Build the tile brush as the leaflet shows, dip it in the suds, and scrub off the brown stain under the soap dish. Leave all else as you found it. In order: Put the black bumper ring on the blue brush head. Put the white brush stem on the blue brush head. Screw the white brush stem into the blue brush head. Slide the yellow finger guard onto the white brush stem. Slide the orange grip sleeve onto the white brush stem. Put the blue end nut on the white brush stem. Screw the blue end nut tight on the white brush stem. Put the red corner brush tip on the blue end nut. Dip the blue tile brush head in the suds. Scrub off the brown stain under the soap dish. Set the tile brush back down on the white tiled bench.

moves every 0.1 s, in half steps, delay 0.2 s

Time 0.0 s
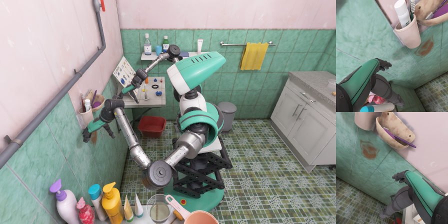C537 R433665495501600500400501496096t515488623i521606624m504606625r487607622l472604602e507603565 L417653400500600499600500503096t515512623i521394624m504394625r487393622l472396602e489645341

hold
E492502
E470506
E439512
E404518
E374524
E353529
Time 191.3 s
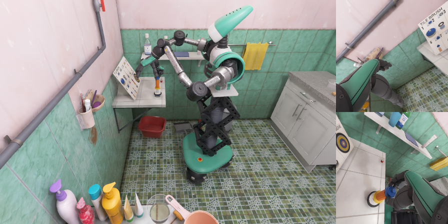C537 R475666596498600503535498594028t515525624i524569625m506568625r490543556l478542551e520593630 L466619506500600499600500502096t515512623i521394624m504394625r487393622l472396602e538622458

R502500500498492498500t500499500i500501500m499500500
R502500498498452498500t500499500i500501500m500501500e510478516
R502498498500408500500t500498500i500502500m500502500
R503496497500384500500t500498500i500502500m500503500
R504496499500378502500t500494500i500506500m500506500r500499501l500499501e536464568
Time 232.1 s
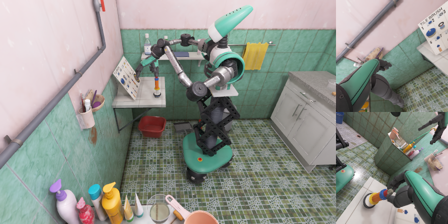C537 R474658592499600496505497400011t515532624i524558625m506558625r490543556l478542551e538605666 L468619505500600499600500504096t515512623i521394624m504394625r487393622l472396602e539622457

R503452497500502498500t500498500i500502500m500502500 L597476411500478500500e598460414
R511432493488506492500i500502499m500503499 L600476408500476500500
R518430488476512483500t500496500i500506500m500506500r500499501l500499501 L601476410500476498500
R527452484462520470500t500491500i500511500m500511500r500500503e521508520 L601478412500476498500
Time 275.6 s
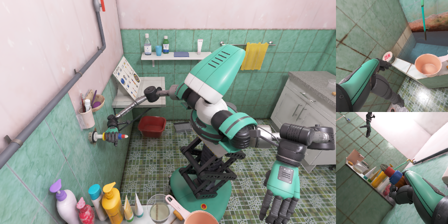C537 R421701433514561422524422443000t519554612i521545594m506535572r491530567l481529568e470664525 L574636316500600501546500589096t515512623i521394624m504394625r487393622l472396602e652627374

R493504602
R495520531509500500500
R496536451513500500500
R498532398512498499500
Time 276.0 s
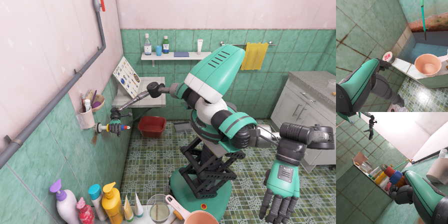C537 R421703446513564424524424440000t519554612i521545594m506535572r491530567l481529568e473661532 L574636316500600500546500589096t515512623i521394624m504394625r487393622l472396602e651627374

R498516385
R498502385
R497502400503500499500
R497518476507498499500
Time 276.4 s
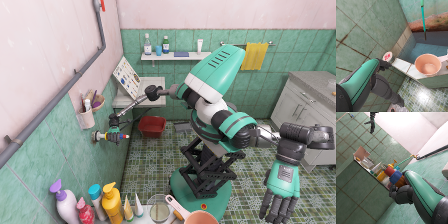C537 R422707426513566426524426438000t519554612i521545594m506535572r491529566l481529568e469665522 L574636316500600500546500589096t515512623i521394624m504394625r487393622l472396602e651627374

R492536559512498499500
R491530610
R493512620504500500500e517482549
R493500620
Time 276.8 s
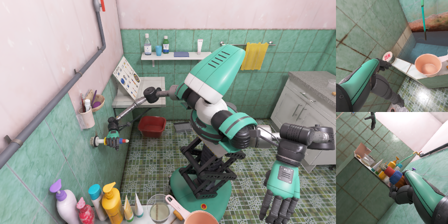C537 R421712431514570430524429434000t519554612i521545594m506535572r491530567l481529568e469665523 L574637315500600501546500589096t515512623i521394624m504394625r487393622l472396602e652627374

R493502602
R494520529
R498534447
R499532396
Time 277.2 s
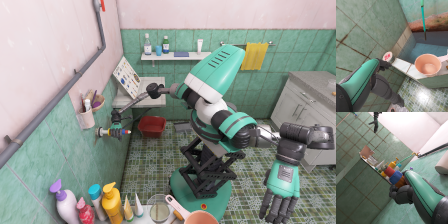C537 R420713448513570430525429434000t519554612i521545594m506535572r491530567l481529568e472663530 L574636316500600500546500589096t515512623i521394624m504394625r487393622l472396602e651627373

R499516383
R498502385i500489491
R499500401
R498516474
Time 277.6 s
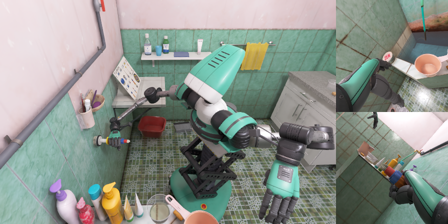C537 R421718427513570430524429433000t519555612i521546593m506535572r491529566l481529568e468668519 L574636316500600500546500589096t515512623i521394624m504394625r487393622l472396602e651627374

R494532555
R492530608
R493510620
R493500620e513482545
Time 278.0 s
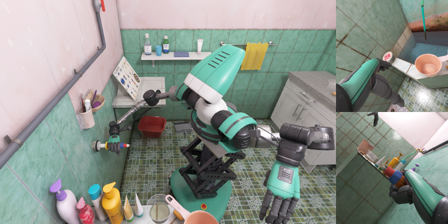C537 R421722434513570430525429434000t519555612i521546593m506535572r491530567l481529568e469670519 L574636316500600501546500589096t515512623i521394624m504394625r487393622l472396602e651627374

R499498612
R523498586
R555498560
R575498543
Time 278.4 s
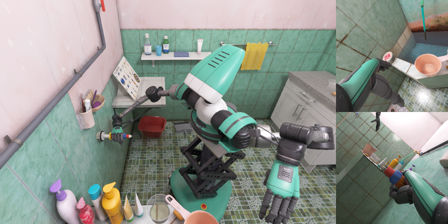C537 R423722454513570430524429434000t519555612i521546593m506535572r491530566l481529568e473666529 L574636316500600501546500589096t515512623i521394624m504394625r487393622l472396602e651627374

R577496537502498501500
R576498536
R568498535
R545500523
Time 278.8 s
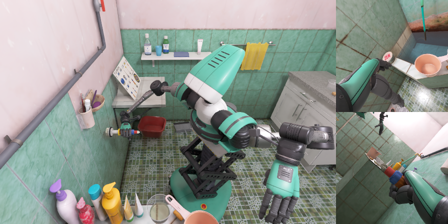C537 R437722460513570430524429433000t519555612i521546593m506535572r491530566l481529568e482660543 L574636316500600501546500589096t515512623i521394624m504394625r487393622l472396602e651627374

R518498509
hold
hold
R500500500500498500500
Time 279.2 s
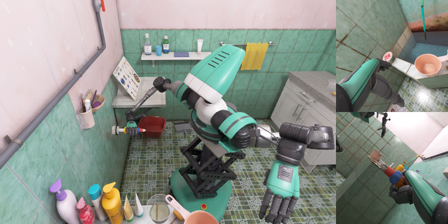C537 R442722463514570430524429434000t519555612i521546593m506535572r491530566l481529568e485658546 L574636316500600501546500589096t515512623i521394624m504394625r487393622l472396602e651627374

hold
hold
R500498500
E492501
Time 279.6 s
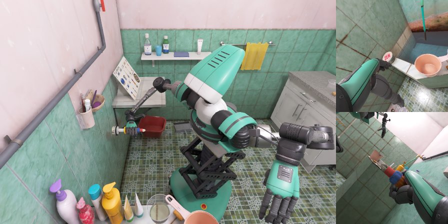C537 R442722463515570430524429434000t519555612i521546593m506535572r491530566l481529568e484658546 L574636316500600501546500589096t515512623i521394624m504394625r487393622l472396602e651627374

E468502
E435503
E401505
E380506
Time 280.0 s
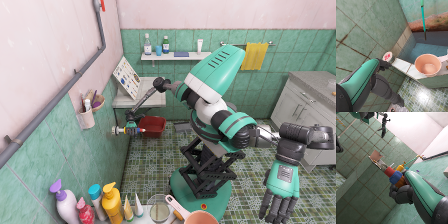C537 R442722463515570430524429434000t519555612i521546593m506535572r491530566l481529568e484658546 L574636316500600501546500589096t515512623i521394624m504394625r487393622l472396602e651627374

E376506
E391505
E422503
hold
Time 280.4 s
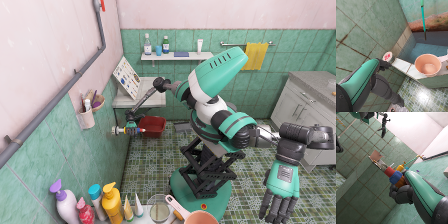C537 R442722463515570430524429434000t519555612i521546593m506535572r491530566l481529568e484658546 L574636316500600501546500589096t515512623i521394624m504394625r487393622l472396602e651627374

hold
hold
hold
hold
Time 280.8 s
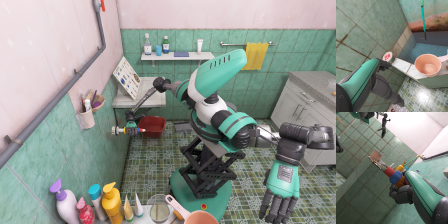C537 R442722463515570430524429434000t519555612i521546593m506535572r491530566l481529568e484658546 L574636316500600501546500589096t515512623i521394624m504394625r487393622l472396602e651627374

hold
R499492502500502500500
R493464514494512491500
R488430526487526481500
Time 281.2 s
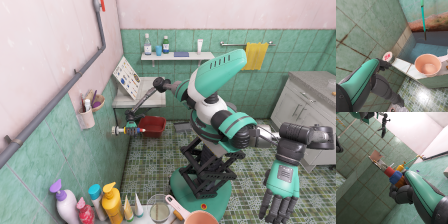C537 R442722464515570430524429434000t519555612i521546593m506535572r491530566l481529568e484658546 L574636316500600501546500589096t515512623i521394624m504394625r487393622l472396602e651627374

R482402540480536472500
R478388549475542469500
R472384559472546466500
R470390566470548467500
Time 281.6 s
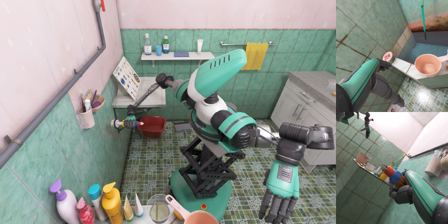C537 R438701472508557418491418443000t519555612i521546593m506535572r491530566l481529568e493649554 L574636316500600501546500589096t515512623i521394624m504394625r487393622l472396602e651627374

R468396575466548468500e566446530
R470402582465548468500
R471410593463550469500
R474418598463550471500
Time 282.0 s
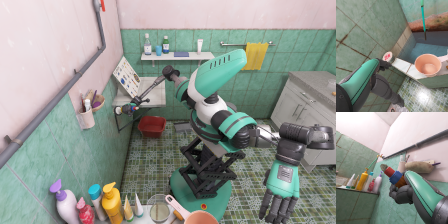C537 R430680487489537408455416471000t519555612i521546593m506535572r491530566l481529568e506637560 L574636316500600501546500589096t515512623i521394624m504394625r487393622l472396602e651627374

R479430607461550471500
R483440614460550474500
R491452620458550476500
R498460623459550478500e571478502
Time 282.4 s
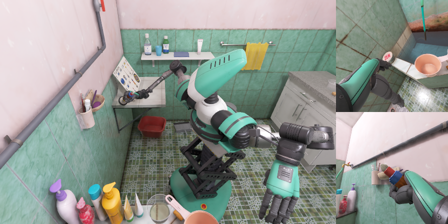C537 R425667506466520408436424508000t519555612i521546593m506535572r491530566l481529568e519628563 L574636316500600501546500589096t515512623i521394624m504394625r487393622l472396602e651627374

R506472625459548478500
R515482626457548480500
R523494626458548484500
R532504626458546484500
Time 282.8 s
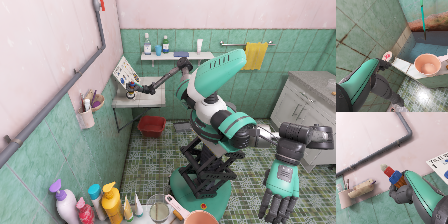C537 R424661533438502422435444550000t519555612i521546593m506535572r491530566l481529568e533624563 L574636316500600501546500589096t515512623i521394624m504394625r487393622l472396602e651627374

R540514618461544486500
R543520605464540489500
R537520583471532493500
R529516561480524495500
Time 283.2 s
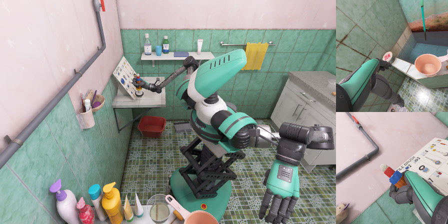C537 R430663558417491445450469581000t519555612i521546593m506535572r491530566l481529568e543622561 L574636316500600501546500589096t515512623i521394624m504394625r487393622l472396602e651627374

R517510533489514497500
hold
R500498500
hold
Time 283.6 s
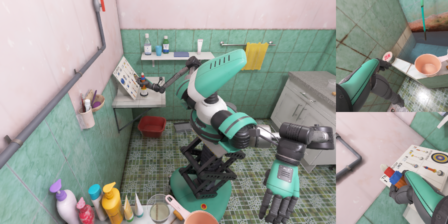C537 R434665567411488456459478589000t519555612i521546593m506535572r491530566l481529568e546622561 L574636316500600501546500589096t515512623i521394624m504394625r487393622l472396602e651627374

hold
R500498500501500498500
hold
hold
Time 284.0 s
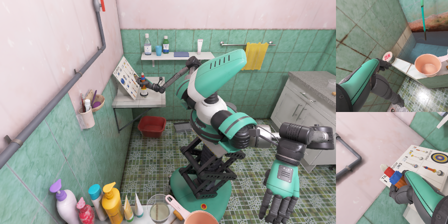C537 R434665567411488456459478589000t519555612i521546593m506535572r491530566l481529568e546622561 L574636316500600501546500589096t515512623i521394624m504394625r487393622l472396602e651627374

R499500498
R498510501499500498500
R499526502498500499500
R499536504498500499500
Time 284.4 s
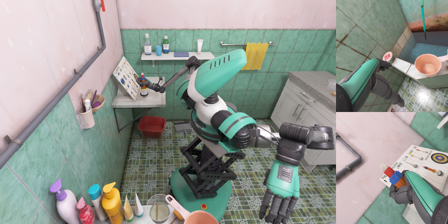C537 R433667567411489456459479589000t519555612i521546593m506535572r491530566l481529568e546622561 L574636316500600501546500589096t515512623i521394624m504394625r487393622l472396602e651627374

R499538504498500499500
R499532502498500499500
R498526501498500499500
R501518502
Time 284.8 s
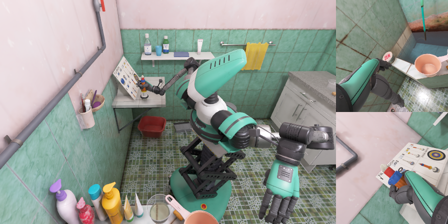C537 R433673567411489456459481589000t519555612i521546593m506535572r491530566l481529568e542626562 L574636316500600501546500589096t515512623i521394624m504394625r487393622l472396602e651627374

R501512502
R501508502499500498500
hold
hold
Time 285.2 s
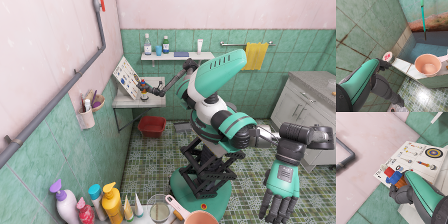C537 R433676567411489456459481589000t519555612i521546593m506535572r491530566l481529568e541627563 L574636316500600501546500589096t515512623i521394624m504394625r487393622l472396602e651627374

hold
hold
Rt506522484i500491494m500499494r500501498
R500502500t502508495i500496498m500499497r500500499l500500499
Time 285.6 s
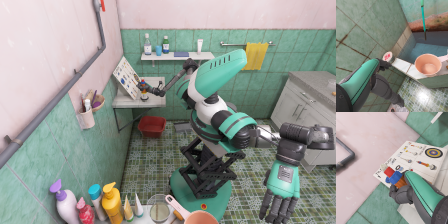C537 R433676567411489456459481589000t519555612i521546593m506535572r491530566l481529568e541627563 L574636316500600501546500589096t515512623i521394624m504394625r487393622l472396602e651627374

Rt500499500i500499500m500500499r500501500l500500501
Rt499499500i500500501m500501500r499501501l499501501
Rt499499500i500501500r499502501
Rt499500500i500501501m500502500l499501500
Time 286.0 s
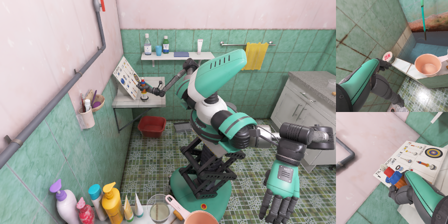C537 R433676567411489456459482589000t520552613i521546594m505536573r491530568l480530570e541627563 L574636316500600501546500589096t515512623i521394624m504394625r487393622l472396602e651627374

Rt497487506i500508514m500508521r498509522l499506516
Rt496471510i500523526m499531543r497532545l496533537
Rt496463510i500533527m498555546r496559547l495558535
R500500500501500502500t498461506i500535517m499546528r498549530l495553520
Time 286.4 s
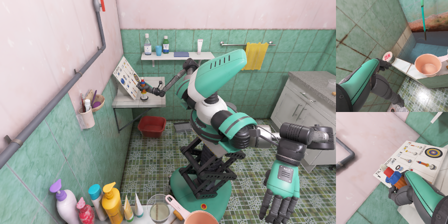C537 R433676567411489456459482589008t517534621i521561615m505552607r489547604l478547599e541627563 L574636316500600501546500589096t515512623i521394624m504394625r487393622l472396602e651627373

Rt499469502i500529507m500527508r500531510l497534501
Rt500480500m500514502r500517501l499514496
Ri500510500m500510501r500512500l499509496
Rt500496500r500509499
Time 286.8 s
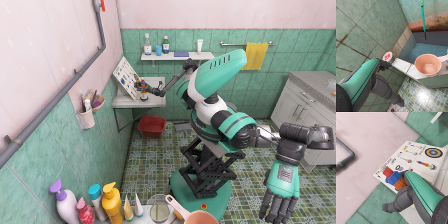C537 R433676567411489456459481589083t515497625i521596626m504594625r488593622l473593608e541627563 L574636316500600501546500589096t515512623i521394624m504394625r487393622l472396602e651627374

Rt500498500m500503500
R502500501m500502500l499505498
R519502509
R538504519
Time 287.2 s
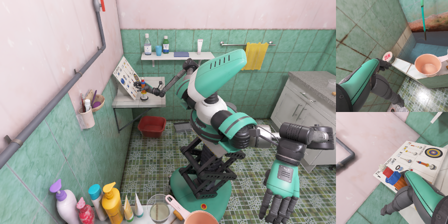C537 R433676567411489456459481589089t515495625i521599626m504599625r488599621l473596607e541627563 L574636316500600501546500589096t515512623i521394624m504394625r487393622l472396602e651627374

R562506529
R575508534e520476490
R585508539e495462489
R585510539500498500500e468454490
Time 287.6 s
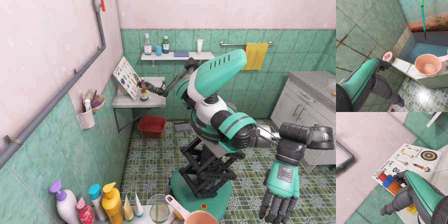C537 R444677573411489457459481589089t515495625i521599626m504599625r488599621l472599605e545624561 L574636316500600501546500589096t515512623i521394624m504394625r487393622l472396602e651627374

R578510535e465466493
R564508530e482484496
R540504518
R517502508
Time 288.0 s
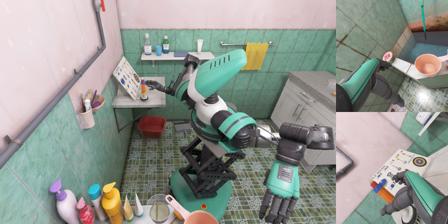C537 R460679581411489456459481589089t515495625i521599626m504599625r488599621l472599605e540617560 L574636316500600501546500589096t515512623i521394624m504394625r487393622l472396602e651627374

hold
hold
hold
hold
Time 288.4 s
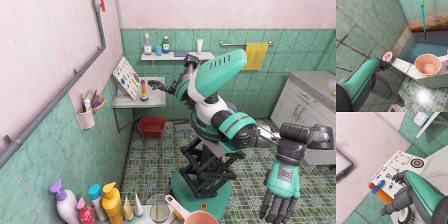C537 R462680582411489456459481589089t515495625i521599626m504599625r488599621l472599605e540617560 L574636316500600501546500589096t515512623i521394624m504394625r487393622l472396602e651627374

hold
hold
hold
hold
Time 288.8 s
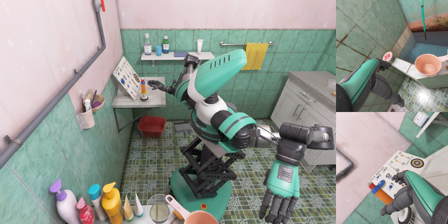C537 R462680582411489456459481589089t515495625i521599626m504599625r488599621l472599605e540617560 L574636316500600501546500589096t515512623i521394624m504394625r487393622l472396602e651627374

hold
hold
hold
hold
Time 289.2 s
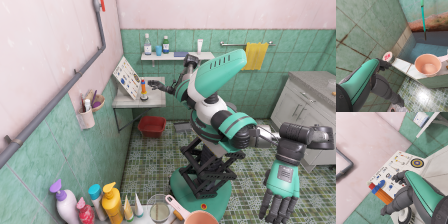C537 R462680582411489456459481589089t515495625i521599626m504599625r488599621l472599605e540617560 L574636316500600501546500589096t515512623i521394624m504394625r487393622l472396602e651627374

hold
hold
hold
hold
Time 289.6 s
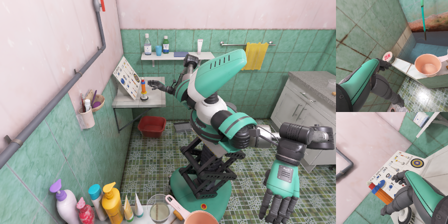C537 R462680582411489456459481589089t515495625i521599626m504599625r488599621l472599605e540617560 L574636316500600501546500589096t515512623i521394624m504394625r487393622l472396602e651627374

done
